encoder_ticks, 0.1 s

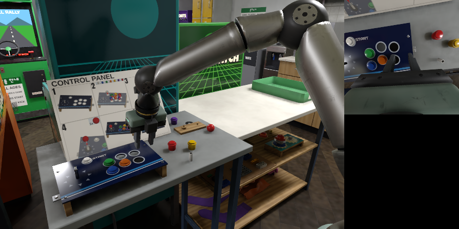R joints 13 34 54 98 -47 54 -118, 566 222 99, 29 -1 -96, -5 -100 0, 36. Torso joints 451. Base. Camera -17 490 456, 78 -50 -38, -54 -84 -1
2194,2434,2659,3166,1519,2665,703,36,451,0,0,2048

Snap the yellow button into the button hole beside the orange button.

2257,2393,2644,3212,1528,2633,718,36,451,0,0,2048
